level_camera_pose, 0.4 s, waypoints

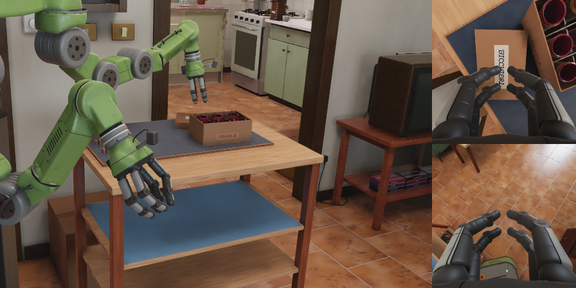R -87 475 968, 58 78 -25, -42 2 -91, 10, tips 18 -13 147, 18 13 146, -18 13 146, -18 -13 146. L -32 503 1966, 22 97 -2, 0 -2 -100, 10, tips 18 13 147, 18 -13 147, -18 -13 147, -18 13 146. Base. Camera 618, 2 33 94, 100 -6 0
R478619492558578475458502409010t500500500i500500500m500500500r500500500 L492626742522597498500498400010t500500500i500500500m500500500r500500500 B500500500

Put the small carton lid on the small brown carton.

Rt500500499m500500501r500500501 L492631743521598500501500400010i500501500
